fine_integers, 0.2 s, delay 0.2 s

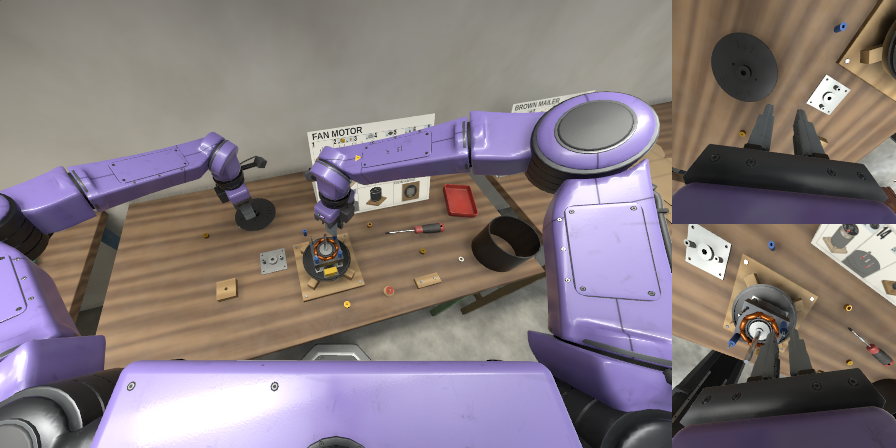R 451 4 180, 0 0 -100, 80 -61 0, 18. L 527 264 151, 0 0 -100, -84 -54 0, 30. Base. Head 0 57. Camera 120 1 714, 54 0 -84, 0 -100 0
45097,376,18048,28120,13945,-4,1791,52736,26363,15148,-27531,15082,25,2982,0,0,0,17,10014

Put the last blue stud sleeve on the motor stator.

43788,-6676,20014,28104,13960,-46,1791,53037,15157,9710,-26899,16181,94,2982,13,0,2,20,9991
